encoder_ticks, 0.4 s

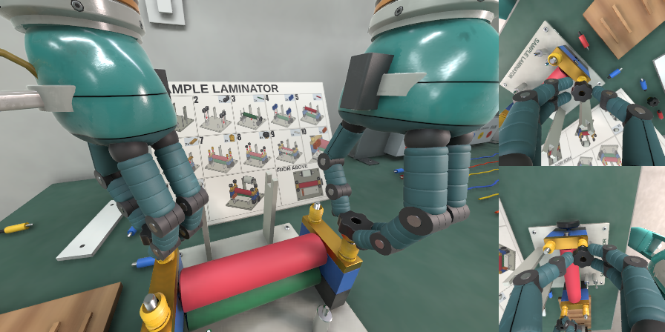R joints 118 56 -108 127 103 -58 -112, 327 -106 149, -4 2 -100, -95 -30 3, 19, tips 0 -19 145, 12 16 146, -12 18 146. L joints 80 49 -64 128 -95 95 155, 321 92 145, 1 -1 -100, 50 87 0, 27, tips 0 23 146, 12 -20 147, -12 -22 146. Torso joints 481. Base. Head 0 26. Camera 199 0 267, 90 0 -44, 0 -100 0
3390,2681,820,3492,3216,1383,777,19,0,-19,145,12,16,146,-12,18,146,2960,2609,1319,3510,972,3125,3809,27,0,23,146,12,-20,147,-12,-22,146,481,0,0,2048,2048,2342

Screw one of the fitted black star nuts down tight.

3386,2679,816,3492,3209,1386,780,4,0,0,136,12,2,141,-12,2,139,2963,2608,1320,3508,973,3126,3809,21,0,24,146,12,-15,147,-12,-14,146,480,0,0,2048,2047,2342
